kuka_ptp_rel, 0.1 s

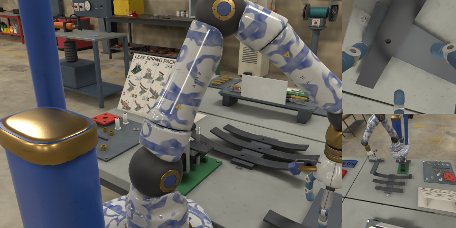R joints 18 20 -37 118 20 45 -66, 330 -296 950, 6 -1 -100, 100 0 6, 95, tips 0 -55 147, 48 28 146, -48 28 146. Torso joints 529. Base. Camera -364 -373 1441, 73 57 -38, 61 -79 -2

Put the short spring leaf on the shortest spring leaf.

PTP_REL {A1 0.65, A2 1.20, A3 0.87, A4 0.75, A5 1.24, A6 -1.70, A7 -0.94}
GRIP(94.4)
